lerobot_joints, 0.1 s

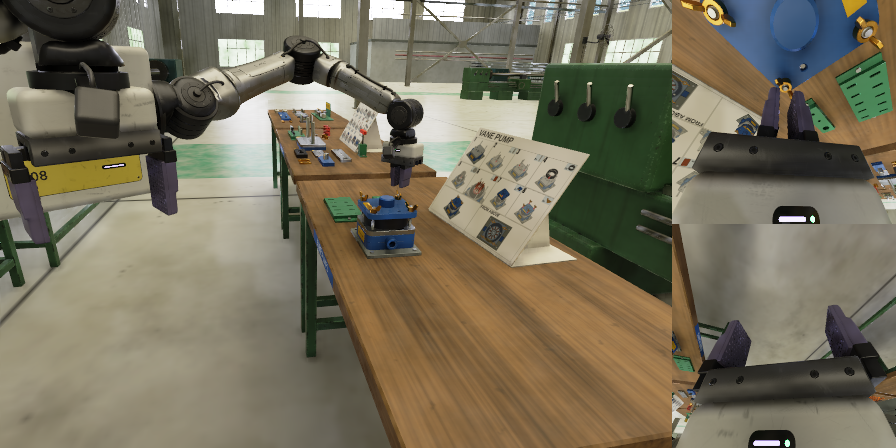R joints 105 26 -88 94 -76 98 -110, 519 -78 1131, 0 0 -100, 0 -100 0, 94. L joints 35 112 -60 97 106 -67 -96, 273 691 974, 0 1 -100, -99 -12 0, 14. Torso joints 305. Camera 911 -175 1256, -66 66 -36, 70 72 2
{"right_j1.pos": 104.7, "right_j2.pos": 25.7, "right_j3.pos": -87.6, "right_j4.pos": 94.3, "right_j5.pos": -76.0, "right_j6.pos": 97.7, "right_j7.pos": -110.2, "right_grip.pos": 100, "left_j1.pos": 35.5, "left_j2.pos": 112.2, "left_j3.pos": -59.8, "left_j4.pos": 97.1, "left_j5.pos": 106.1, "left_j6.pos": -66.5, "left_j7.pos": -95.9, "left_grip.pos": 15, "t1.pos": 304.6}

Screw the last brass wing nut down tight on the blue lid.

{"right_j1.pos": 104.7, "right_j2.pos": 25.7, "right_j3.pos": -87.6, "right_j4.pos": 94.3, "right_j5.pos": -76.0, "right_j6.pos": 97.6, "right_j7.pos": -110.2, "right_grip.pos": 100, "left_j1.pos": 33.1, "left_j2.pos": 112.7, "left_j3.pos": -58.5, "left_j4.pos": 97.1, "left_j5.pos": 107.0, "left_j6.pos": -65.7, "left_j7.pos": -70.3, "left_grip.pos": 15, "t1.pos": 304.6}
